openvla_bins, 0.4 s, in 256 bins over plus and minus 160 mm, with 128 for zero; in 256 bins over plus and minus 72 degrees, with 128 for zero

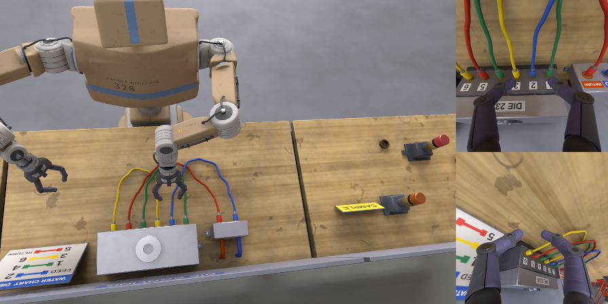R -633 120 1232, 20 52 83, 58 -75 33, 31, tips 0 -24 146, 0 23 146. L -222 173 1262, -8 73 67, 98 -6 17, 54, tips 0 35 146, 0 -36 147. Base. Camera 1426, 14 -31 -94

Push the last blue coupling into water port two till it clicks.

128 128 128 128 128 128 62 128 128 128 128 128 128 129 89 106 128 128 128 111 128 128 128 128 128 128 128 128 128
